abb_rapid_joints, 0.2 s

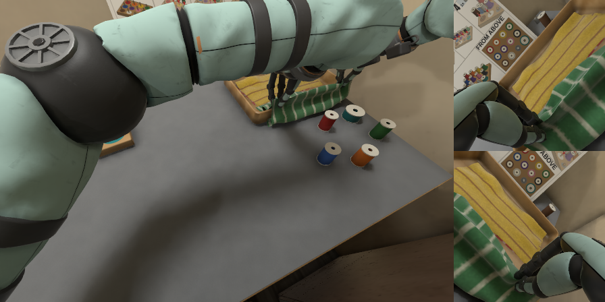R joints 106 77 -66 79 115 -73 25, 717 -297 61, 0 0 -100, 92 40 0, 0, tips 11 33 105, 19 40 105, 6 44 107. L joints 134 13 -82 57 109 -115 133, 641 -122 60, 0 0 -100, -92 -39 0, 0, tips 13 -31 106, 19 -42 105, 3 -43 107. Torso joints 52. Base. Head 0 28. Camera 306 -2 312, 60 0 -80, 0 -100 0
T_ROB_R: MoveAbsJ [106.1,77.1,-65.6,79.1,114.5,-73.2,24.8], vmax, fine, tool0;
T_ROB_R: g_MoveTo 0.0;
T_ROB_R: Set_thumb [10.8,33.2,105.3];
T_ROB_R: Set_index [18.7,40.1,104.9];
T_ROB_R: Set_middle [6.0,43.8,107.0];
T_ROB_L: MoveAbsJ [133.7,12.6,-82.0,57.3,109.4,-115.4,132.8], vmax, fine, tool0;
T_ROB_L: g_MoveTo 0.0;
T_ROB_L: Set_thumb [12.5,-30.9,105.9];
T_ROB_L: Set_index [18.6,-41.7,105.4];
T_ROB_L: Set_middle [2.7,-42.7,107.0];
Set_torso [51.7];
Set_base [0.0,0.0,0.0];
Set_head [0.0,28.0];

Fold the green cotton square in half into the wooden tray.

T_ROB_R: MoveAbsJ [106.9,77.7,-64.5,79.3,115.1,-73.6,24.4], vmax, fine, tool0;
T_ROB_R: Set_thumb [15.8,61.7,91.7];
T_ROB_R: Set_index [15.7,23.6,95.9];
T_ROB_R: Set_middle [4.4,32.3,101.2];
T_ROB_L: MoveAbsJ [135.1,13.5,-81.6,58.2,109.0,-115.9,132.2], vmax, fine, tool0;
T_ROB_L: g_MoveTo 0.5;
T_ROB_L: Set_thumb [15.5,-59.9,93.4];
T_ROB_L: Set_index [15.5,-26.0,97.7];
T_ROB_L: Set_middle [4.3,-32.3,101.4];
Set_base [0.1,-0.1,0.0];
